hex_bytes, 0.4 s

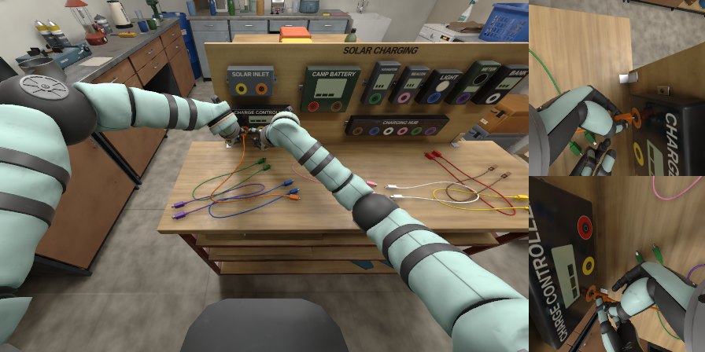R -45 388 515, -70 12 70, 17 98 0, 13, tips 13 21 104, 13 57 105, 5 37 63. L -79 403 543, 54 38 75, 50 -86 8, 0, tips 13 -31 104, 13 -49 105, 6 -38 52. Base. Head 0 42. Camera 501, 0 77 64, 100 0 0

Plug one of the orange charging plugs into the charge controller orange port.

7F488080D800800800D5F80080080080080080080080080082E812835800800800FFF800800800800800800800800800800800800800800
